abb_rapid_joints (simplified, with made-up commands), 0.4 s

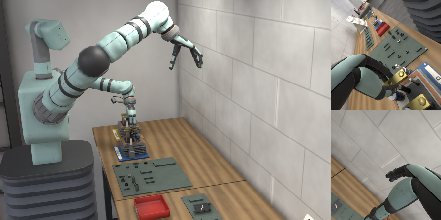R joints 130 79 -96 89 -106 95 -172, 484 -282 1465, 0 0 -100, 100 0 0, 81, tips 13 -10 103, 18 89 104, 3 90 105. L joints 24 78 -36 99 135 -74 -51, 379 343 1034, 0 0 -100, -13 99 0, 13, tips 13 -26 104, 20 -51 105, 6 -52 105. Torso joints 405. Base. Camera 85 -1640 1756, 22 93 -30, 97 -24 -3
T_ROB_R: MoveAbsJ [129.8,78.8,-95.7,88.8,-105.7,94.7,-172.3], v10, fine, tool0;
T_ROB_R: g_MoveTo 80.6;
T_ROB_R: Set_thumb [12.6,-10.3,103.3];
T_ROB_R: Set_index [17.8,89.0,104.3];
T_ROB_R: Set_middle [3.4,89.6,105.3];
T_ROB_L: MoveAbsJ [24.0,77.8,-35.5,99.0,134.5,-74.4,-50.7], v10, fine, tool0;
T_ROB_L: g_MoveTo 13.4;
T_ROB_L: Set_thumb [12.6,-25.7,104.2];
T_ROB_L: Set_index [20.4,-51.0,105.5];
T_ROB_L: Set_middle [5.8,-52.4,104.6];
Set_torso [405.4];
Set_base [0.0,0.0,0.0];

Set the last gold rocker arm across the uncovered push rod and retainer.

T_ROB_L: MoveAbsJ [23.7,77.3,-35.7,98.7,133.8,-74.0,-51.0], v20, fine, tool0;
T_ROB_L: g_MoveTo 0.4;
T_ROB_L: Set_thumb [14.4,-38.2,100.7];
T_ROB_L: Set_index [19.1,-44.0,103.3];
T_ROB_L: Set_middle [4.9,-47.3,103.0];
